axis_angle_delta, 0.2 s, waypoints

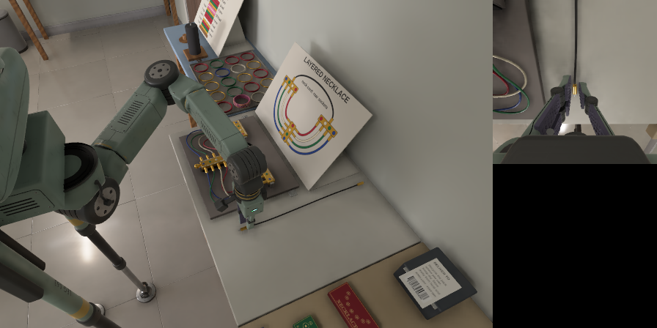R 584 -96 840, 0 0 -100, 3 -100 0, 14. Base. Camera 441 -496 1593, 21 61 -77, 94 -35 -2

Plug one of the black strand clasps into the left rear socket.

position: -0.2 0.0 -2.1; rotation: -1.00 0.04 0.03 0.6
base: 0.0 0.1 0.0
